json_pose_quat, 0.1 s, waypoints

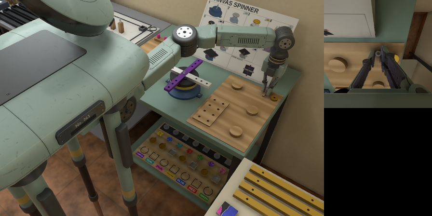R 782 -336 23, 0 0 -100, 0 -100 0, 14. Base. Camera -212 -548 836, 55 44 -71, 61 -79 -1
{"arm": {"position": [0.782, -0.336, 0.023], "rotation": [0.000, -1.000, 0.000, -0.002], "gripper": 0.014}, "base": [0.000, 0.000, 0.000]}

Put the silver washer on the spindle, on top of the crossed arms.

{"arm": {"rotation": [0.002, -1.000, 0.000, 0.001], "gripper": 0.007}}
